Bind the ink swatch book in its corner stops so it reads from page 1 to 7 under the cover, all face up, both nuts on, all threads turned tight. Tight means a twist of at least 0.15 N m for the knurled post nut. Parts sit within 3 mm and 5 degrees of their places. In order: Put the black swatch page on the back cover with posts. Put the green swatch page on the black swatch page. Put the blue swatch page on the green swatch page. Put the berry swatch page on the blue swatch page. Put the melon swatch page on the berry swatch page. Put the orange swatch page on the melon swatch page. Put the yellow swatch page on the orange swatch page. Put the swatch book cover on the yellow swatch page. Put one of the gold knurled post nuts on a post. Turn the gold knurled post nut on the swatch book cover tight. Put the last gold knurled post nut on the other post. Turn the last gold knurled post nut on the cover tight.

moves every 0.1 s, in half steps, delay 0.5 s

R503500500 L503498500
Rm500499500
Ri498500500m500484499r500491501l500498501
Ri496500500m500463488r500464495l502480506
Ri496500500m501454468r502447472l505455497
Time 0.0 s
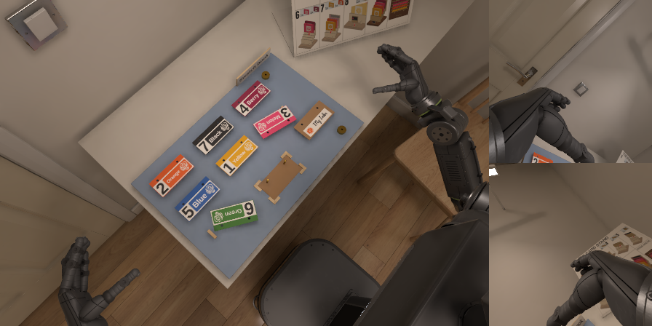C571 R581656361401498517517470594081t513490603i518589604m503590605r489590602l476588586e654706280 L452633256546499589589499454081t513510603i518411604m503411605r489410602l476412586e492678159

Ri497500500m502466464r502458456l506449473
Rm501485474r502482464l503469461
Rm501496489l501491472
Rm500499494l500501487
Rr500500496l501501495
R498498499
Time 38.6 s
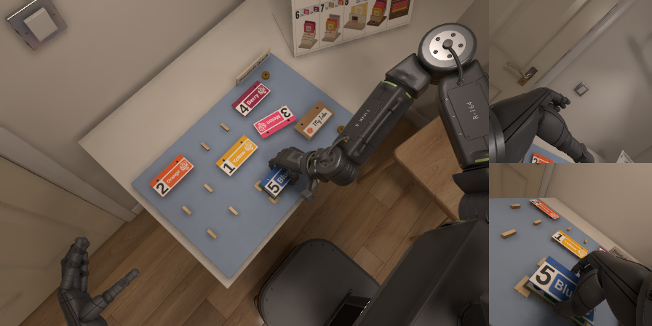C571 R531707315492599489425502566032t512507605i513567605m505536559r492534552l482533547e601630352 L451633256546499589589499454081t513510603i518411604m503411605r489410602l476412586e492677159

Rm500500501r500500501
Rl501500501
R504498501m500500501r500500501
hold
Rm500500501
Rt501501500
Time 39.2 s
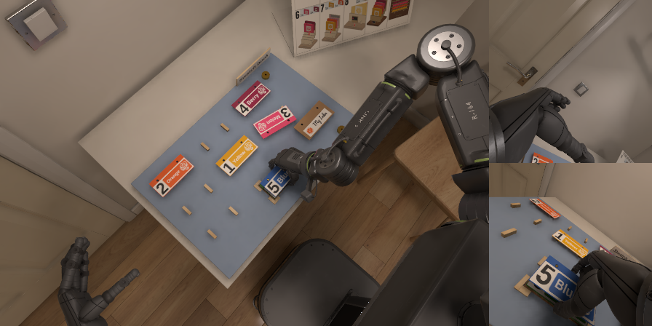C571 R531708315492599489425502566032t512507605i513567605m505536559r492534553l482533548e601631352 L451633256546499589589499454081t513510603i518411604m503411605r489410602l476412586e492677159

Ri500499500
hold
Rt500501500
hold
Rt500502500
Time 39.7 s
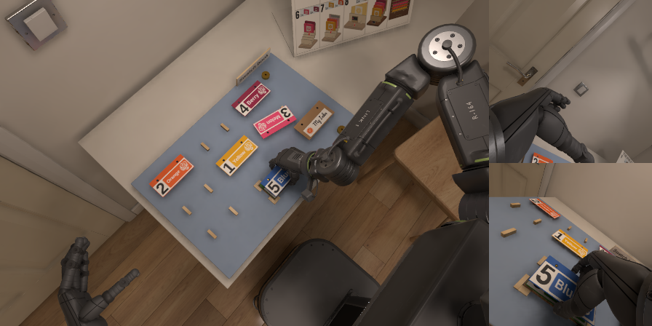C571 R531708315492599489425502566032t512507605i513567605m505536561r492534554l482533549e601631352 L452633256546499589589499454081t513510603i518411604m503411605r489410602l476412586e492677159

R501500498
R500500497
hold
hold
Rt499501500
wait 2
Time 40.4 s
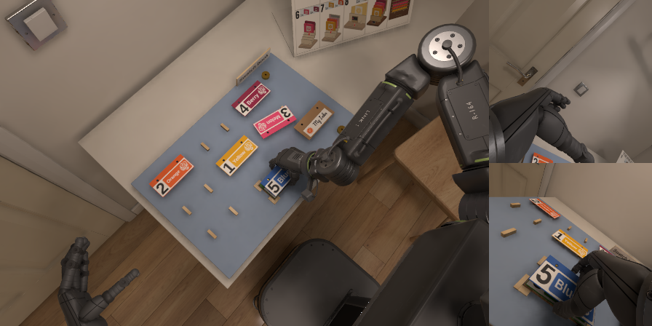C571 R531708315492599489425502566033t513507605i513567605m505536561r492534554l482533549e601631352 L452633256546499589589499454081t513510603i518411604m503411605r489410602l476412586e492677159

R503494500t500501500
R503488500t500502500
R503484500e500484497
R503484500
hold
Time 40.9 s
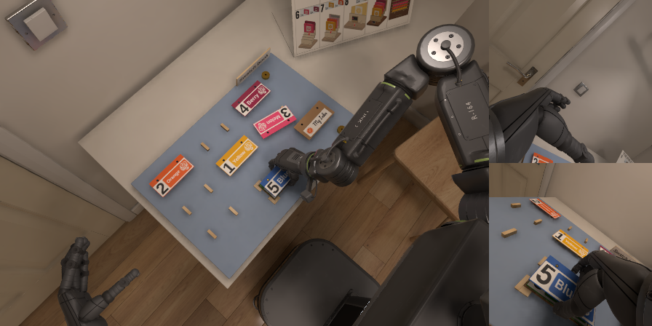C571 R531708314492599489425502566033t512506605i513567605m505536561r492534554l482533549e601631352 L452633256546499589589499454081t513510603i518411604m503411605r489410602l476412586e492677159

hold
Rt501501500
hold
hold
R498498499510502487500t500501500
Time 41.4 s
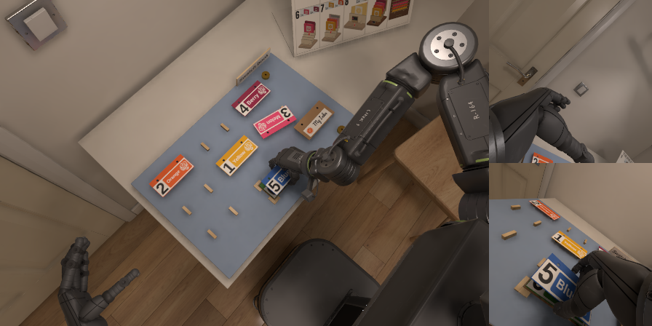C571 R531706314492599489425502566033t512507604i513567605m505536561r492534554l482533549e601629351 L452633256546499589589499454081t513510603i518411604m503411605r489410602l476412586e492677159

R497500498517502475500
R495500496525502464500
R496500495526500462500e411456462
R498500496519500472500
R501498498
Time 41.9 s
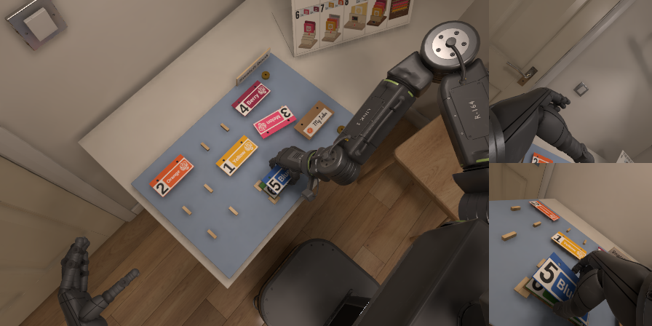C571 R531706314492599489425502566033t513506604i513567605m505536561r492534554l482533549e601629351 L452633256546499589589499454081t513510603i518411604m503411605r489410602l476412586e492677159

hold
hold
Rr500500501
hold
R503500500498500503500
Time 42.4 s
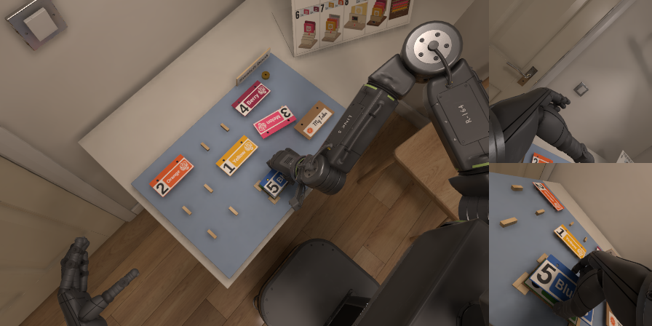C571 R530706314512599503426507567033t513506604i513567605m505536561r492534554l482533549e587622346 L451633256546499589589499454081t513510603i518411604m503411605r489410602l476412586e492677159

R504500501493500510500
R506502502488500516500
R505502504485498519500e541512519
R506502502487498517500
hold
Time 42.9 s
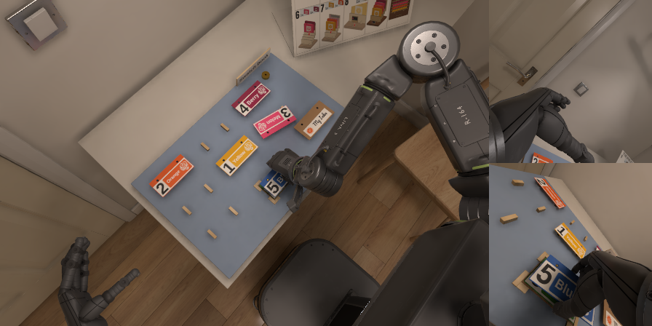C571 R530706314515599504427508568033t513506604i513567605m505536561r492534554l482533549e586621345 L452633256546499589589499454081t513510603i518411604m503411605r489410602l476412586e492677159

R503500500
hold
hold
hold
R504500501492502504500
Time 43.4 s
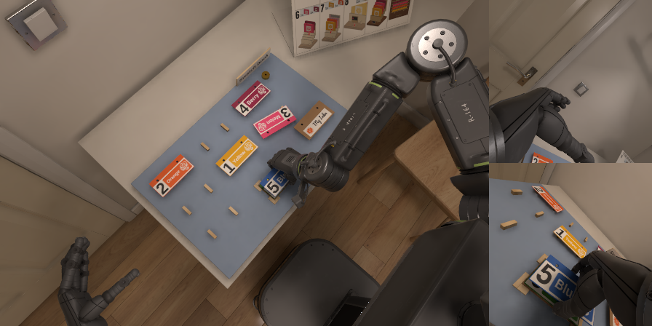C571 R531706315506600497426506567033t513506604i513567605m505536561r492534555l482533549e592623348 L452633256546499589589499454081t513510603i518411604m503411605r489410602l476412586e492677159

R506500502484502508500
R506504502484502508500
R504506501
R503510500
R501510498
